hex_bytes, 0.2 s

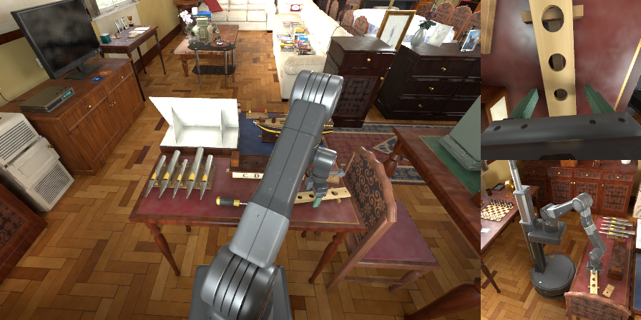R 314 776 594, 0 100 0, 14 0 -99, 83. Base. Head 0 43. Camera 796, 0 68 73, 100 0 0

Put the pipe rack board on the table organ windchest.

7FB8038027FC7FA8009BE800800800800800
